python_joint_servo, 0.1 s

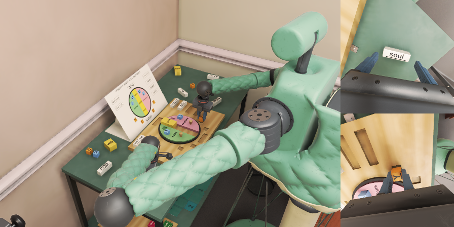R joints 36 48 -59 123 55 -97 144, 575 -191 54, 0 0 -100, -99 -15 0, 24. L joints 78 71 -111 130 -115 69 -86, 506 341 64, 0 0 -100, -50 87 0, 98. Torso joints 774. Base. Camera -178 1064 1236, 49 -61 -62, -79 -62 0
right.servo_j([0.636, 0.835, -1.025, 2.148, 0.960, -1.692, 2.520])
right.gripper.move(0.024)
left.servo_j([1.368, 1.241, -1.931, 2.277, -2.006, 1.201, -1.493])
left.gripper.move(0.098)
torso.move(0.774)
base.move(0.000, 0.000, 0.000)

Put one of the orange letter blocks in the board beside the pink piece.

right.servo_j([0.634, 0.837, -1.025, 2.147, 0.959, -1.689, 2.518])
right.gripper.move(0.000)
left.servo_j([1.367, 1.238, -1.930, 2.279, -2.007, 1.203, -1.488])
